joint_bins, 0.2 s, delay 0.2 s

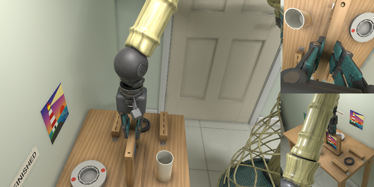R joints 133 5 16 96 -22 -41 142, 789 -127 189, 0 1 -100, 88 -47 0, 21. Torso joints 643. Base. Camera 952 330 691, -30 -74 -60, -93 38 0

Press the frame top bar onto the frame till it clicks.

130 128 128 129 129 127 128 137 128 128 128 128
